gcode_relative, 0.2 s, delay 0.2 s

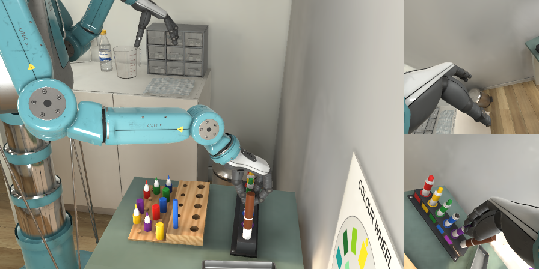R 480 -461 112, 2 -1 -100, 98 -22 2, 1, tips 15 38 124, 24 54 125, 6 55 124. L 403 71 340, 0 0 -100, -100 0 0, 96, tips 15 12 123, 21 -106 124, 4 -106 125. Base. Camera 135 -1096 630, 30 84 -45, 94 -33 2

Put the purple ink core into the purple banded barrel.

T1 G91 G1 X0.0 Y0.0 Z0.0 A0.0 B0.0 C0.0 S5.9
T1 M100 (thumb) -0.1 -2.0 0.2
T1 M100 (index) -0.2 2.1 0.0
T1 M100 (middle) 0.0 1.9 -0.1
